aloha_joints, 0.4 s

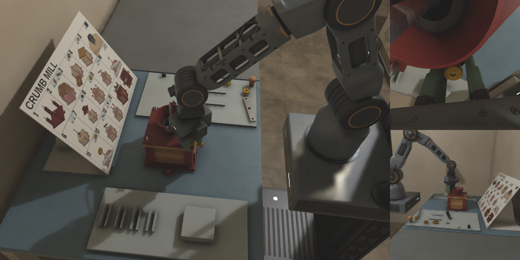R joints -14 20 112 0 48 59, 463 99 123, 0 0 -100, -71 -71 0, 29. Torso joints 520. Base. Camera 399 614 782, 7 -64 -77, -99 -12 2
[-0.240, 0.342, 1.953, -0.001, 0.846, 1.025, 0.31, 0.520, 0.000, 0.000, 0.000]

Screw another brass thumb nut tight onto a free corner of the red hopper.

[-0.236, 0.362, 1.922, -0.004, 0.859, 1.026, 0.30, 0.520, 0.000, 0.000, -0.001]
